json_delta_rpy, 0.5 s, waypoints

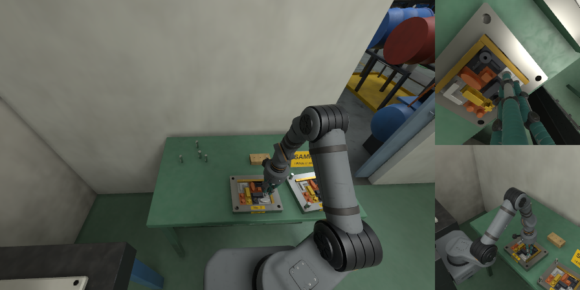R 459 -108 900, 0 0 -100, 0 -100 0, 14. Base. Camera 21 165 1695, 70 -3 -72, -4 -100 0

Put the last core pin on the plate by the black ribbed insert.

{"arm": {"position": {"x": 0.5, "y": 0.1, "z": 10.1}}, "base": {"forward": 0.1, "left": 0.0, "turn_left": 0.0}}
